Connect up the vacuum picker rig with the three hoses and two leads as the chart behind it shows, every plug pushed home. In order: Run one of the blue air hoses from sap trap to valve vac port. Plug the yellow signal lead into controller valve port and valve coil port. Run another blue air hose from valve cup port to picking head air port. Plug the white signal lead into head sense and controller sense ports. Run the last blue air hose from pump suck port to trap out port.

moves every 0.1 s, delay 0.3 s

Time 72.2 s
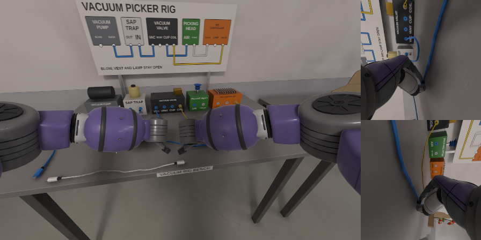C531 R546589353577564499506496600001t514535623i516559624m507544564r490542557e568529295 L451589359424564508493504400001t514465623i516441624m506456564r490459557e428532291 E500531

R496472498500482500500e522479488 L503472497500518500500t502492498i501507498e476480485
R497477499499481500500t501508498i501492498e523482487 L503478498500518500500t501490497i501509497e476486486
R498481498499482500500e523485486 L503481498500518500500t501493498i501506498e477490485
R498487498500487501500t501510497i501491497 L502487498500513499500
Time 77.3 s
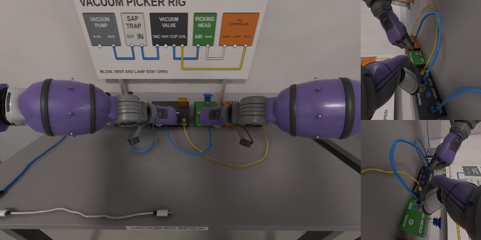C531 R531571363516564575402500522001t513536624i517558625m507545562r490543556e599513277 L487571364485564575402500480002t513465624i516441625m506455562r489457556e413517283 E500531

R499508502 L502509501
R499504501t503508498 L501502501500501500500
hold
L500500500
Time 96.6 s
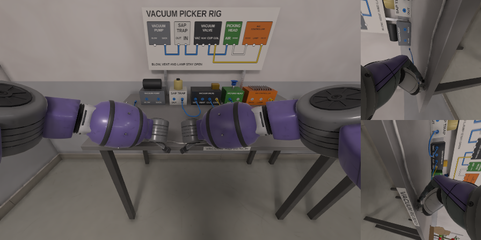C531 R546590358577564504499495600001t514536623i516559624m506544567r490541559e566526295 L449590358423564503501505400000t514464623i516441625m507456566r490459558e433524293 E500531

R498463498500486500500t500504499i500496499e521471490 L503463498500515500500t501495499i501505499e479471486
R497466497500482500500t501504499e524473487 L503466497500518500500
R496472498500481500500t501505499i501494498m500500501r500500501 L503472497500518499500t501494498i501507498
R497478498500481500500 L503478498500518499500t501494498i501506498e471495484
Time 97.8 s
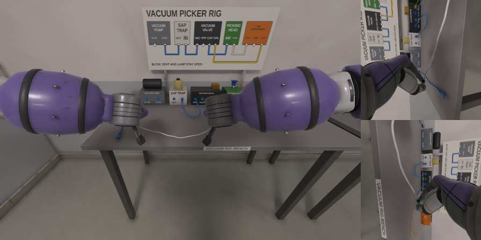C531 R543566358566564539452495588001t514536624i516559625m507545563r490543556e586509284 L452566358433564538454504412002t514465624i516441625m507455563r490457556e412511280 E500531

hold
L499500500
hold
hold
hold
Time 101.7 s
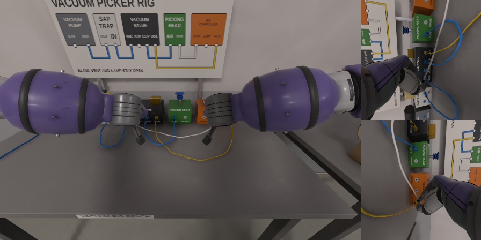C531 R543566358566564539452495588001t514536624i516559625m507545563r490543556e584509283 L452566358433564538454504411002t514465624i516441625m507455564r490457557e411511279 E500531

B507489500
B505492500
B503495500
hold
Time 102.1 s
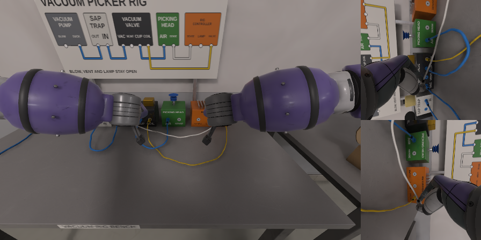C531 R543566358566565539452495588001t514536624i516559625m507545563r490543556e585509284 L452566358433564538454504411002t514465624i516441625m507455564r490457557e411511279 E500531

hold
hold
hold
R498500501500496500500 L506500501500504500500
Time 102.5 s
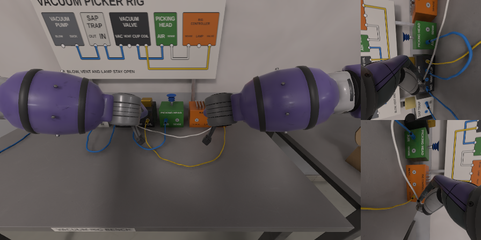C531 R543566358566565539452495588001t514536624i516559625m507545563r490543556e586509284 L452566358433564538454504411002t514465624i516441625m507455564r490457557e412511280 E500531

R495500501500492500500 L512500501500508500500
R492501501500487499500 L519501501500513501500
R490501502500483499500 L524502502499517501500
R489502503499481499500 L526502503499519500500
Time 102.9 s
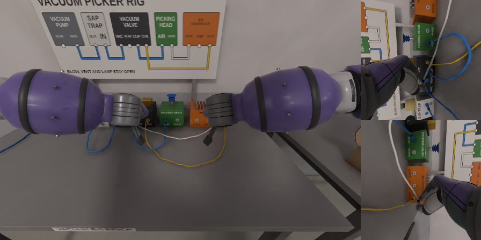C531 R542566358564564542449495586001t514536624i516559625m507545563r490543556e586509284 L454566358435564541450504413002t514465624i516441625m507455564r490457557e412511280 E500531

R489502503499482500500t500507498i501492498e511500493 L526501503500519500500t500493498i501507498e499499499
R489502503500482500500t500509497i502491497 L526502502500519500500t500492498i501509497m500500499r500500499
R489502503500481500500t501511497i502489497m500500499r500500499e512506494 L526502502500519500500t501490497i502510496
R490503503499481500500t501512496i502488496e513512495 L525503503500518501500t502488497i502512496
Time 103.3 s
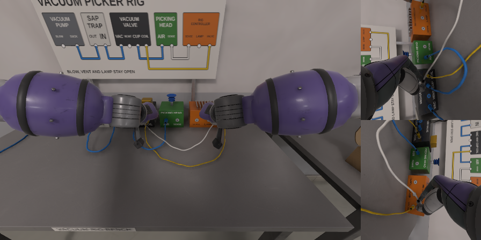C531 R537566360553564556429497571001t514536624i516559625m507545563r490543556e591510282 L464566360446564555431503428002t514465624i516441625m507455564r490457557e411512280 E500531

R490503504500481500500t502514495i502486495 L525503504500519501500t502486495i502513495
R490505504500481499500 L526504504499519500500t502491498i501507498
R489505504499482499500t503515495i502485494 L525505504499519500500t502490497i502509497
R489506504499482499500 L525506504500519500500t502488496i502511496
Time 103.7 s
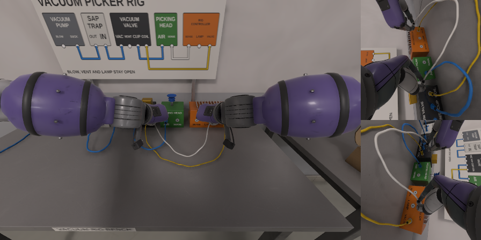C531 R532568362536564568413498549000t512536623i516559625m507545563r490543556e595513280 L476568361462563568413502450001t513464624i516442625m507455563r490457556e412512280 E500531

R490508505499481500500 L525507505500518500500t502487495i502513495
R490512505499481500500e491493504 L525510505499518500500t502485494i501515494
R490513506500483500500 L524513505499518500500
R493513505500488500500t503513496i502487495 L517514505500513500500t502487496i502513496
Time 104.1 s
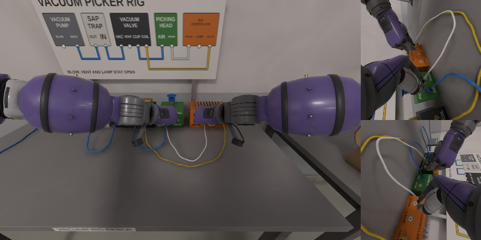C531 R526570364517564575403500523000t512537623i516558625m507545563r490543556e596513279 L488570363482564575403501476001t514464624i517442625m507455563r490457556e415512282 E500531

R496511503500493500500t503508498i501492498 L509512503500507500500t502492498i501508498
R498508501t503506499i501495499 L503509501t502495499i501505498
R500505500 L501504501
Ri501494498m500500501r500500501
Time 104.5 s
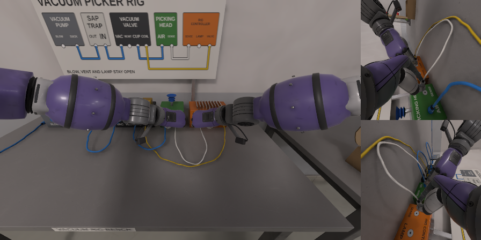C531 R522575366502564577400500502000t512536623i516558625m507545563r490543556e591509281 L497575366498564577400500497000t513464623i516442625m507455563r490457556e422511286 E500531

Lm500500501r500500501
hold
hold
hold
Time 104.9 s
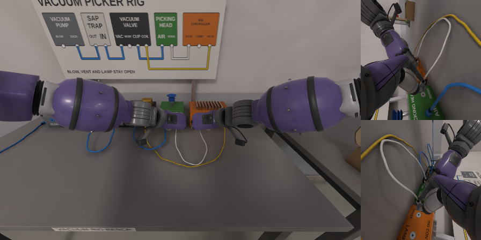C531 R522577366500564577400500500001t514536624i516559625m507545563r490543556e590509282 L498577366500564577400500499002t514465624i516442624m507455563r490457556e424512287 E500531

hold
L501500500
hold
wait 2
R501505509 L500504509
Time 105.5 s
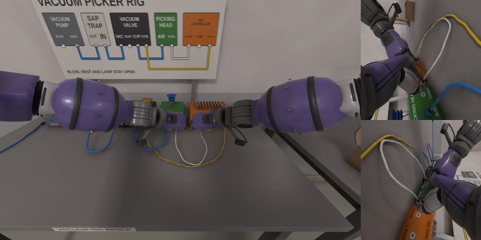C531 R522577366500564577400500500001t514536624i516559625m507545563r490543556e590509282 L498577366500564577400500499002t514465624i516442624m507455564r490457557e424512287 E500531

R502510518 L500509518
R501509522 L499510522
R501506522 L500506522
R500502517 L500502517
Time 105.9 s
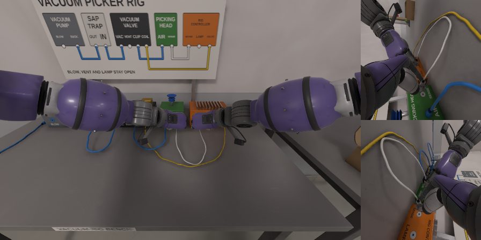C531 R522579369500564576400500500001t514536624i516559625m507545563r490543556e588509283 L498578369500564576400500499002t514465624i516442624m507455564r490457557e425512288 E500531

R500500512 L500500512
R500500508e495503503 L500499508
R500500505 L500499505
R501500504 L500500503
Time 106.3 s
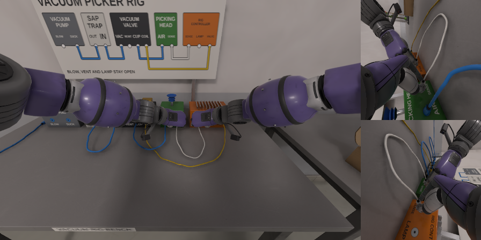C531 R522581377499565576400500499001t514536624i516559625m507545563r490543556e579509288 L498581377500565576400500499002t514465624i516442624m507455564r490457557e433512290 E500531

L500500503
R500499502 L499500503
R500499503e502503500
R500500503 L500500503t500491497i501506498
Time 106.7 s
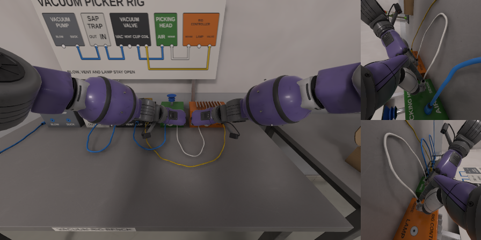C531 R523581379500565576400500500001t514536624i516559625m507545563r490543556e577510289 L498581379500564576400500499002t515465624i516442624m507455564r490457557e437512291 E500531

R500500503t500508497i501492497 Lt500490497i501508498m500500499r500500499
R500500503t500510497i502490497 Lt500488496i501510497
Rt500512496i502489496r500500499 Lt501487496i502512496
Rt500513495i502488495m500500499 Lt500486495i502514495
